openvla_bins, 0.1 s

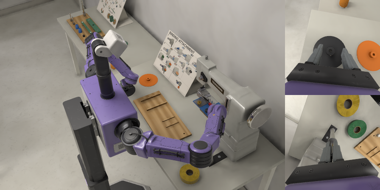R 374 234 1749, 6 71 70, -96 -15 24, 10. L -117 -78 2313, -23 14 96, 90 -35 27, 58. Base. Camera 1627, -6 -71 -70

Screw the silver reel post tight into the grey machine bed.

128 129 128 128 128 128 115 128 128 128 128 128 128 157 128 128 128
